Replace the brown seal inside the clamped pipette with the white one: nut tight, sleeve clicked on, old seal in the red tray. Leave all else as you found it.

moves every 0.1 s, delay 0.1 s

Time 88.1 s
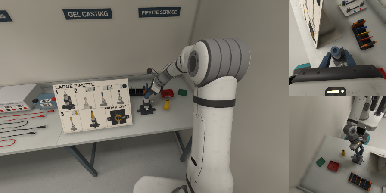C542 R501630396444582508513500599045e537530311

R499500497500451500500
R500500497499451500500
R501500497499451500500
R501500498500451499500
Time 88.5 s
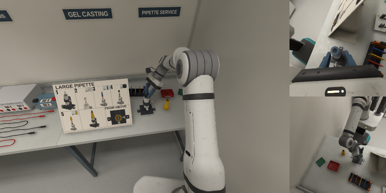C542 R501630395453582467443500582045e535542327

R500500498500451499500
R501500498500451500500
R501500498500452500500
R501500499500458499500
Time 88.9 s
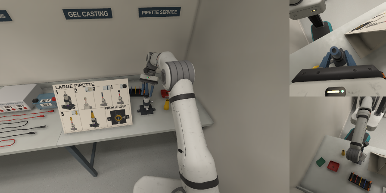C542 R502630395487582445402500522045e526555338

R501499499500466499500
R501500499499477500500
R501499500500487500500
R500500500500494500500
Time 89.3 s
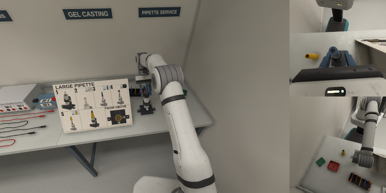C542 R502630395513582444403500478045e518559340

hold
hold
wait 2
R500500500500501500460
R500500500500502500460
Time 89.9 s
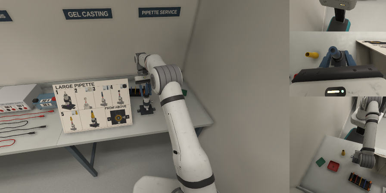C542 R502630395515582445403500474045e517559340

R500500500500505500460
R500500500500511500461
R498500499500522500500
R497500499500533501500
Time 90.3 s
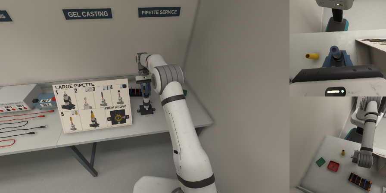C542 R502630395510582444401500483032e519559340

R497500500500545501500
R497500500500553501500
R497500501500556501500
R497500501500556501500
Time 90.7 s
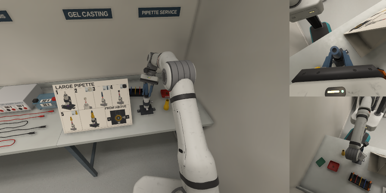C542 R501630395475582449411500545032e528553337

R497500502501556501500
R498500502501556501500
R498500503501557501500
R499500503501557501500
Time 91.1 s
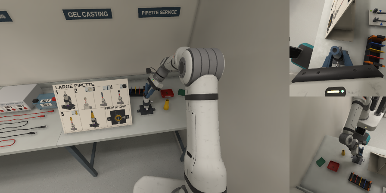C542 R501630396445582485475501597032e536537323

R500500503501556501500
R500500502501554500500
R501499502501546500500
R501499501501535500500
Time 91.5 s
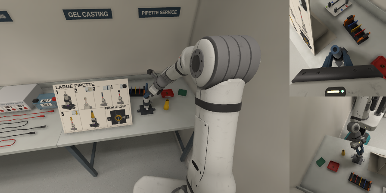C542 R501630397453582532557501582032e535526304

R501499501501523500500
R500499500501513500500
hold
hold
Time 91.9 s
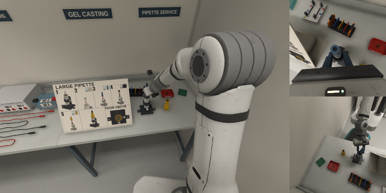C542 R502630397469582548584500554032e533523298

hold
R500499500500499500513
hold
R500498500501497500500
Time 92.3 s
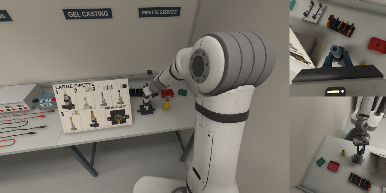C542 R502630397469582547584501554032e533523298

R499499500501493500500
R499500500500483499500
R499500499500472499500
R500500499500462500500
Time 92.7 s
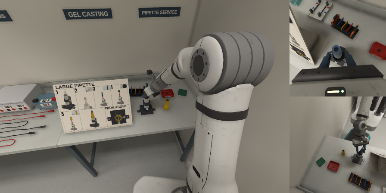C542 R501630397461582541573500569045e534523299

R499500499500454500500
R499501499500451500500
R499501498500451499500
R500500497500451499500
